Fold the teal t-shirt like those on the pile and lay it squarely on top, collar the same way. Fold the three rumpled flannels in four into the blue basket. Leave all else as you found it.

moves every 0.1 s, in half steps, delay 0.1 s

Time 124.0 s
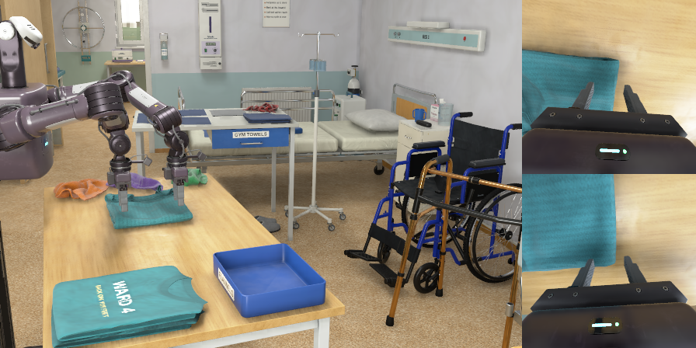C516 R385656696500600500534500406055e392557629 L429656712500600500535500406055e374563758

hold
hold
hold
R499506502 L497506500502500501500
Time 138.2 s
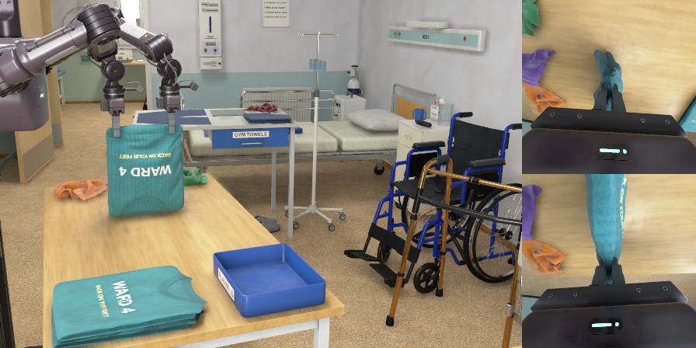C516 R378598717499600502537502407009e387508644 L421598733499600502537502407008e364509775

R498438509496494499500e467450513 L495438516496496499500e479472511
R499442504496492499500e465452508 L495442516496492499500e477472507
R504448498497486498500e462450503 L495448516497486498500e476470504
R509454492495482496500e466458501 L496454515495482496500e478478508
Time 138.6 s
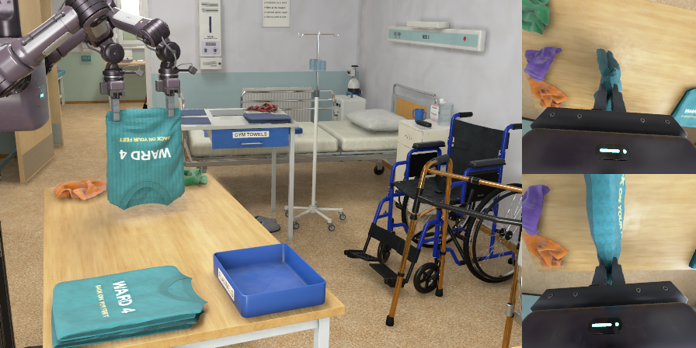C516 R378585719500600499542499409009e380497647 L420585738500600499542499409008e358501778

R514458485495480496500 L500458513495480496500
R520462480495478496500 L505460514495478496500
R527466478495478496500 L506464512494478498500
R529470477492480497500 L505472509494478498500e490490503
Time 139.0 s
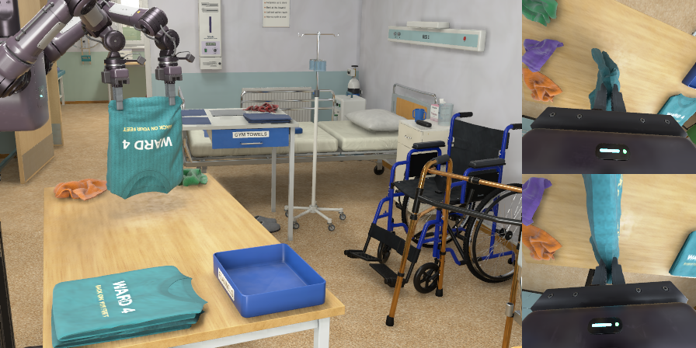C516 R382576716503600496556495417009e374489645 L421576741504600496556494417008e353497781

R527478478494480495500 L505478504495478496500e488486499
R520484480495480496500 L504484501497480495500e493494502
R511492486497488498500 L500492500
hold
